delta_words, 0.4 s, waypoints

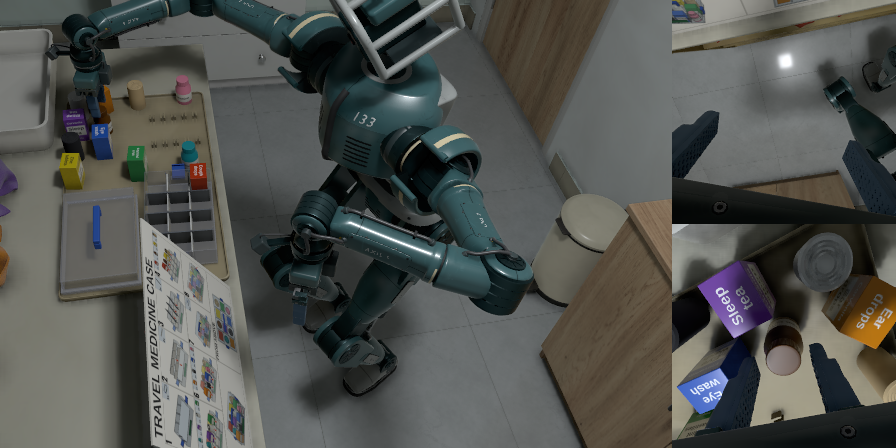R -479 1115 1240, 0 100 0, 0 0 100, 45. L 39 986 649, 0 100 0, 20 0 98, 110. Base. Camera 2008, 7 77 63, 100 -9 0

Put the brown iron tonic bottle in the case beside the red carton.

R down 17 tipaway 0
